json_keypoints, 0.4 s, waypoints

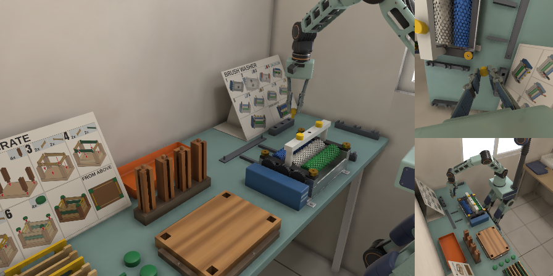R 540 -87 167, 1 0 -100, 91 42 1, 22. Base. Camera -48 1045 654, 60 -66 -45, -74 -68 0
{"arm": {"points": [538.6, -86.8, 287.2, 521.2, -95.6, 167.0, 559.2, -78.1, 167.5]}, "base": [0.0, 0.0, 0.000]}

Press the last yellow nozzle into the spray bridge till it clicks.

{"arm": {"points": [468.5, -14.3, 330.2, 460.0, -20.0, 210.2, 478.1, -9.0, 210.2]}}
